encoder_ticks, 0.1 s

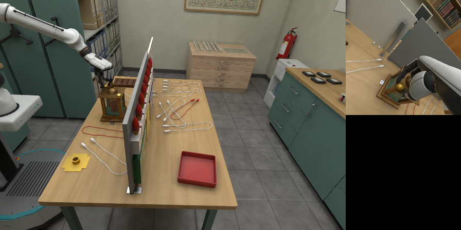R joints -15 6 109 -36 38 23, 645 114 193, 1 -9 -100, 100 -2 1, 2, tips 2 49 177, 40 81 178, 9 63 99, -14 58 88, -31 58 80. Torso joints 471. Base. Camera 994 -990 753, 5 82 -57, 100 -2 6
1880,2111,3289,1639,2475,2304,2,2,49,177,40,81,178,9,63,99,-14,58,88,-31,58,80,471,0,0,2048

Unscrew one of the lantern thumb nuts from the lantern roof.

1880,2111,3289,1639,2475,2304,14,15,40,177,27,91,178,9,63,99,-14,58,88,-30,58,79,471,0,0,2048
